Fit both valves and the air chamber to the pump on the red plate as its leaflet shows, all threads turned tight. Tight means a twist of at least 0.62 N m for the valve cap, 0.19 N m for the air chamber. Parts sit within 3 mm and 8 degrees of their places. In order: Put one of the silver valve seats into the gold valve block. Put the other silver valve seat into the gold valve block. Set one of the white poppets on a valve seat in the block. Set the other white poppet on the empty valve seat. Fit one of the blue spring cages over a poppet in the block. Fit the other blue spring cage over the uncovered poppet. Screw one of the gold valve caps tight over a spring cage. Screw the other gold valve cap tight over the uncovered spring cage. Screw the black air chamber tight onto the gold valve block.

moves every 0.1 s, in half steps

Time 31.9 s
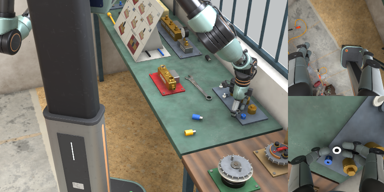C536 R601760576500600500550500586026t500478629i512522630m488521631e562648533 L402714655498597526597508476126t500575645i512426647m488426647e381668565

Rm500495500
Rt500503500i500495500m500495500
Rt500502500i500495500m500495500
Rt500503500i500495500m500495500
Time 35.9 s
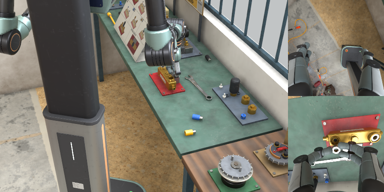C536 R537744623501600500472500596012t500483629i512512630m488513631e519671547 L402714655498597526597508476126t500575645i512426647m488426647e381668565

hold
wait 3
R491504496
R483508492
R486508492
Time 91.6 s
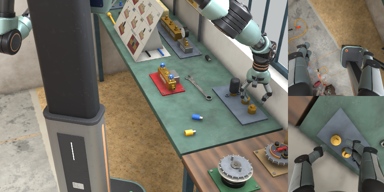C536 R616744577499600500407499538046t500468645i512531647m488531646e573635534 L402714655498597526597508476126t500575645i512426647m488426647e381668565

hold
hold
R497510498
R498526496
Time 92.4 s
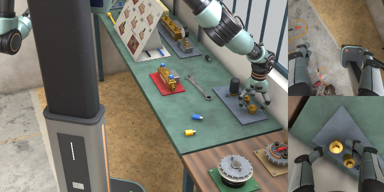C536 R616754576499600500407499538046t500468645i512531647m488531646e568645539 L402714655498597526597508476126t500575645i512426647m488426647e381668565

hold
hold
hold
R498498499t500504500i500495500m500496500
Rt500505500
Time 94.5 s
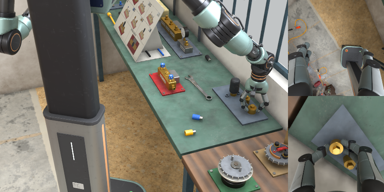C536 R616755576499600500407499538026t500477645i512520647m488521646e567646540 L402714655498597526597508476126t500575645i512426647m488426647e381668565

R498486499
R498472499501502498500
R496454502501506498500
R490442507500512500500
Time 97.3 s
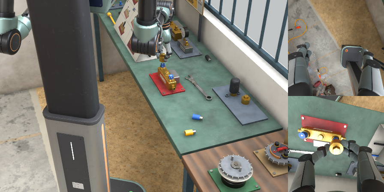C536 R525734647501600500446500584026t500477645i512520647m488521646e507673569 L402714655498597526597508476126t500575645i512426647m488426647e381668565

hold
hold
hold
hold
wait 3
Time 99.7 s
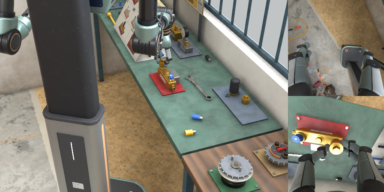C536 R526741646500600500446500584026t500477645i512520647m488521646e508673569 L402714655498597526597508476126t500575645i512426647m488426647e381668565

R498506499
R498504499
R500502500
hold
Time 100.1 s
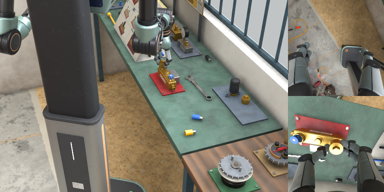C536 R525743646500600500446500584026t500477645i512519646m488521646e508673569 L402714655498597526597508476126t500575645i512426647m488426647e381668565

hold
R501502498500546500500t500521492i500484494m500484494
R501502498500592500500t500522491i500483494m500483494
R501502498500610500500i500482494
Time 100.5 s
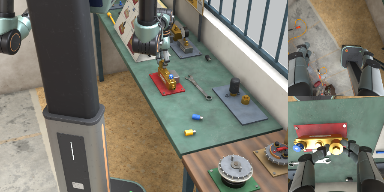C536 R525743646500600500476500597025t500477645i512519646m488521646e508673569 L402714655498597526597508476126t500575645i512426647m488426647e381668565

R501502498500610500500
R501502498500610500500
R501502498500610500500
R502502497500612500500
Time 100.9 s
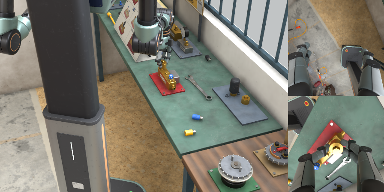C536 R525743646500600500555500583025t500477645i512519646m488521646e508673570 L402714655498597526597508476126t500575645i512426647m488426647e381668565

R501502496499610502500
R501502496499610502500
R501502496500608500500
R501502496498612499500
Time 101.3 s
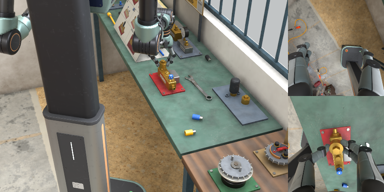C536 R525743647500600501599500517025t500478645i512519646m488521646e508673569 L402714655498597526597508476126t500575645i512426647m488426647e381668565

R499502494499610502500
R499502494499610502500
R499502494500610500500
R499502494500610500500t500521492i500484494m500484494
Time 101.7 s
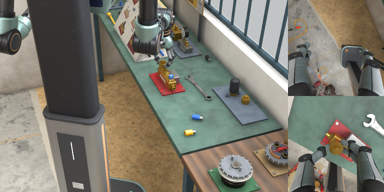C536 R526743647500600501580500440025t500478645i512519646m488521646e508673570 L402714655498597526597508476126t500575645i512426647m488426647e381668565

R499502494499612502500
R496502495499610502500
R496502495499602502500t500516494i500487496m500488496
R496502495499566502500t500505498i500496499m500496499
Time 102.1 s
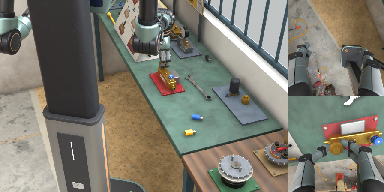C536 R526743647500600501513501401025t500477645i512519646m488521646e508673570 L402714655498597526597508476126t500575645i512426647m488426647e381668565

Rt500499500i500501500m500501500
Rt500498500i500502500m500502500
Rt500497500i500503500m500503500
R497502498500500500500t500497500i500504500m500504500
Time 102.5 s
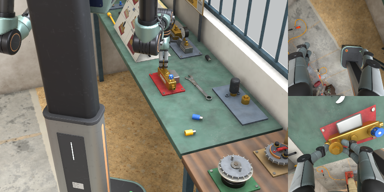C536 R526743646500600500502500400030t500475645i512521647m488522646e508673570 L402714655498597526597508476126t500575645i512426647m488426647e381668565

Rt500494500i500509500m500506501
Rt500496500
Ri500505500m500504501
R501498498500492500500
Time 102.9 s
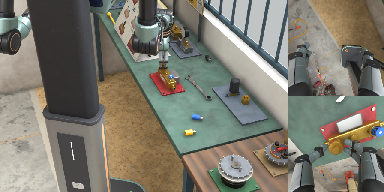C536 R525744646500600500502500400042t500469645i512529647m488527647e508673570 L402714655498597526597508476126t500575645i512426647m488426647e381668565

R501498498500454500500
R501498498500414500500
R500498497500396500500
R500498497501390498500
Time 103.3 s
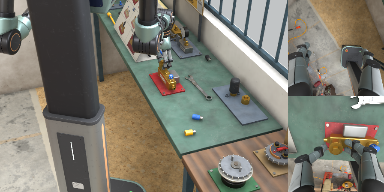C536 R526744646500600500553500415043t500469645i512530647m488529647e508673570 L402714655498597526597508476126t500575645i512426647m488426647e381668565

R500498497502390501500
R500498497502390501500
R501500498500392500500
R501500498500390500500
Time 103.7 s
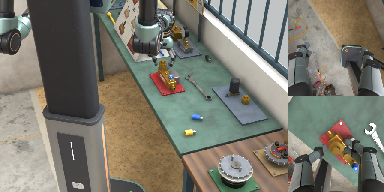C536 R526744646500600500598500481043t500469645i512530647m488529647e508673570 L402714655498597526597508476126t500575645i512426647m488426647e381668565

R500498500500390500500
R498498499501390498500
R500498497502390501500
R500500497500388500500
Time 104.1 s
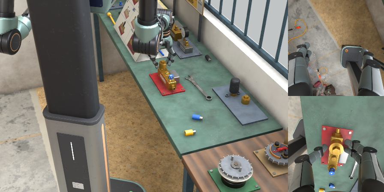C536 R526744646500600500580500560043t500469645i512530647m488529647e508673570 L402714655498597526597508476126t500575645i512426647m488426647e381668565

R501500498500390500500
R500498497500390500500
R501498498500390500500
R498498499500390500500
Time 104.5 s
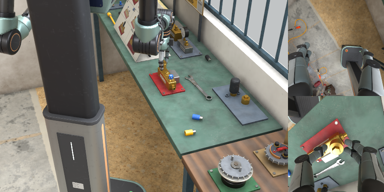C536 R526744646500600500510500600043t500469645i512530647m488529647e508673570 L402714655498597526597508476126t500575645i512426647m488426647e381668565

R500498500502392501500
R500500497502388501500
R501500496500390500500
R500498497500392500500
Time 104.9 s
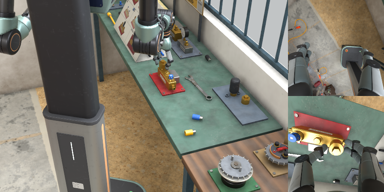C536 R526744646500600500433500574043t500469645i512530647m488529647e508673570 L402714655498597526597508476126t500575645i512426647m488426647e381668565

R500498500500392500500
R500498500501390498500
R498498499500390500500
R500500497500390500500t500504500i500495500m500495500
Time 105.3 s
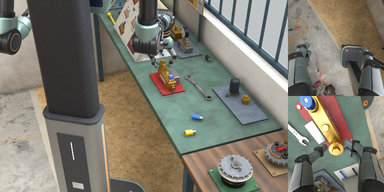C536 R526744646500600500400500502043t500469645i512530647m488529647e508673570 L402714655498597526597508476126t500575645i512426647m488426647e381668565

R501500498502390501500t500510500
R501498498500390500500t500504500i500495500m500494500
R501498498500390500500t500504500i500495500m500494500
R498498499500396500500t500501500i500498500m500499500
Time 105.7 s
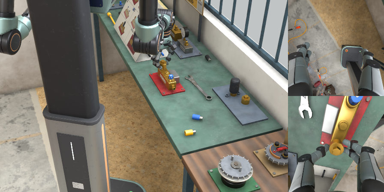C536 R526744647500600500424500435032t500475645i512525647m488524647e508673570 L402714655498597526597508476126t500575645i512426647m488426647e381668565

R500498497501436498500t500514496i500490497m500490497
R500498497502484501500t500530487i500478492m500478491
R500500497502542501500t500535482i500474489m500472488
R500498497500588500500t500529486i500479492m500478491
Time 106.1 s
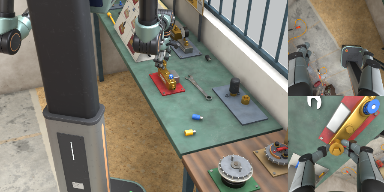C536 R526744647500600500442500418025t500479645i512521646m488521646e509673570 L402714655498597526597508476126t500575645i512426647m488426647e381668565

R498498496500608500500t500524490i500482494m500480493
R498498496500610500500t500523490i500483494m500481493
R500498497500608500500t500525489i500482493m500480492
R500498497500612500500t500526488i500481493m500479492
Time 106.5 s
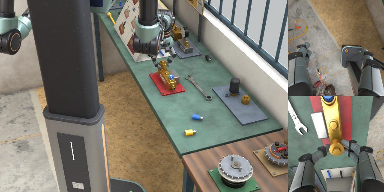C536 R526744646500600500401500486025t500479645i512521646m488521646e508673570 L402714655498597526597508476126t500575645i512426647m488426647e381668565

R498498499500610500500i500480493
R498498499500610500500i500481493
R498498499500612500500t500523490i500483494m500481493
R498498499500610500500t500525489i500481493m500480492
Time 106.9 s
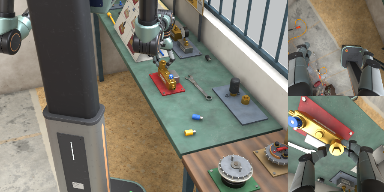C536 R526744646500600500423500564025t500479645i512521646m488521646e508673570 L402714655498597526597508476126t500575645i512426647m488426647e381668565

R500498500500608500500i500482493
R500498500500610500500t500519493i500486496m500484495
R500498500500612500500t500520492
R500498500500610500500t500522491i500484495m500482494
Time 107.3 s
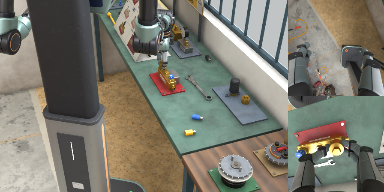C536 R526744646500600500495500600026t500478645i512521646m488521646e508673570 L402714655498597526597508476126t500575645i512426647m488426647e381668565

R502498501500608500500t500525489i500482494m500480493
R502498501500608500500m500481493
R502498501500612500500t500524490i500483494
R503498500501612498500t500523490i500484494
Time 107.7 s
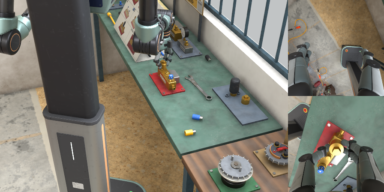C536 R525744646499600500569501572025t500478645i512520646m488521646e508673570 L402714655498597526597508476126t500575645i512426647m488426647e381668565

R503498500501612498500
R503498500500612500500m500483494
R503498500500612500500
R503498500500610500500
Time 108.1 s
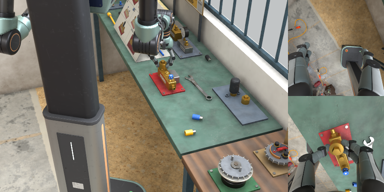C536 R525745646500600500600500507025t500478645i512520646m488521646e508673570 L402714655498597526597508476126t500575645i512426647m488426647e381668565

R504498498500608500500i500485495
R502498497500610500500t500522491
R502498497500608500500
R502498497500610500500
